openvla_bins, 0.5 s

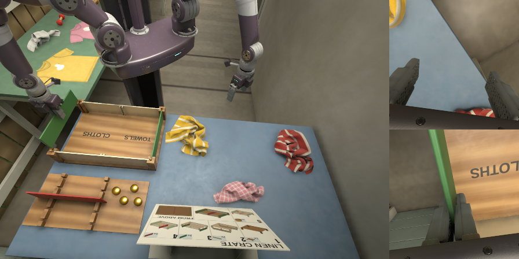R -614 -63 821, -6 55 84, 100 9 2, 10. L 207 -176 880, -6 55 83, 75 -52 40, 94. Base. Camera 1644, 6 -55 -83

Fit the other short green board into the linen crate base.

128 132 133 128 128 128 0 128 128 128 128 128 128 255 128 128 128
